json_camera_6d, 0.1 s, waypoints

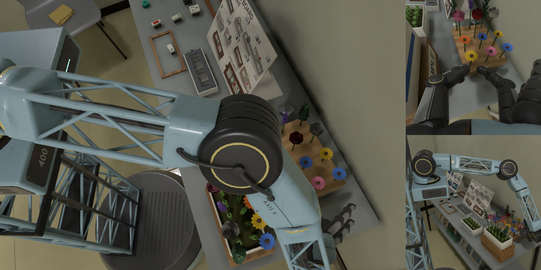R 291 228 896, 12 -52 84, 98 -9 -19, 13, tips 0 -19 176, 30 125 157, 0 17 178, -30 125 157. Camera 1094, -16 -42 -90
{"arm": {"position": [0.291, 0.228, 0.896], "rotation": [-0.176, -0.848, -0.500, 0.977, -0.089, -0.193], "gripper": 0.013, "thumb": [0.000, -0.019, 0.176], "index": [0.030, 0.125, 0.157], "middle": [0.000, 0.017, 0.178], "ring": [-0.030, 0.125, 0.157]}}

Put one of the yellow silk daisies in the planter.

{"arm": {"position": [0.288, 0.232, 0.902], "rotation": [-0.167, -0.845, -0.507, 0.981, -0.090, -0.174], "gripper": 0.012, "thumb": [0.000, -0.019, 0.176], "index": [0.030, 0.125, 0.157], "middle": [0.000, 0.017, 0.178], "ring": [-0.030, 0.125, 0.157]}}
